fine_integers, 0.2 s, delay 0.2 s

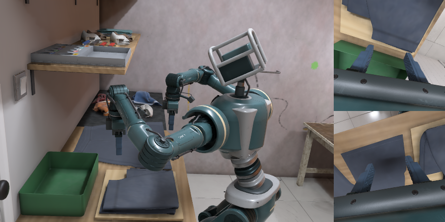R 306 86 1005, 0 0 -100, -65 76 1, 63. L 273 439 1011, -2 -2 -100, -76 65 0, 63. Base. Camera -528 1178 1516, 59 -75 -31, -77 -64 6
30631,8624,100475,10900,-29442,-91,6340,27256,43902,101115,12957,-28339,168,6298,0,0,0

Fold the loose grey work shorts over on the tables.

30321,9538,98058,11083,-29383,-81,5940,35900,40485,99532,12868,-29418,-438,5998,-3,22,-1
